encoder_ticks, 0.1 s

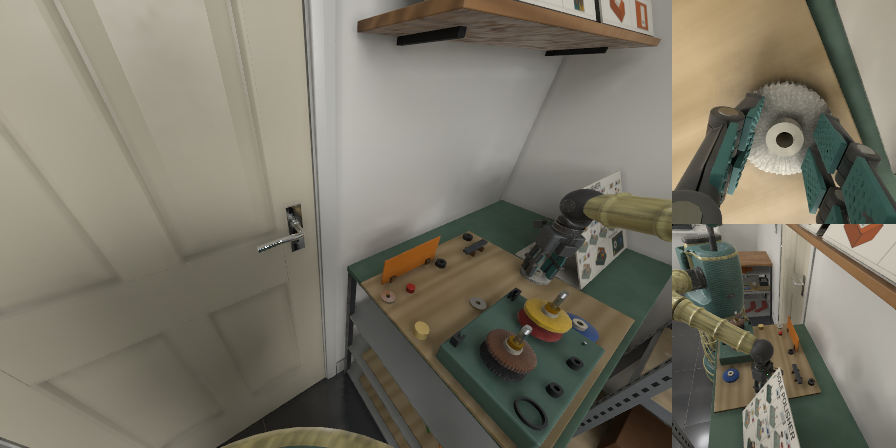R joints 115 29 49 75 -60 -70 14, 907 -221 45, 1 0 -100, 34 -94 0, 43. Torso joints 494. Camera 125 47 562, 70 45 -56, 54 -84 0
3358,2375,2605,2907,1363,1248,2203,43,494

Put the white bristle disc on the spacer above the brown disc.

3358,2375,2605,2906,1363,1248,2202,3,494
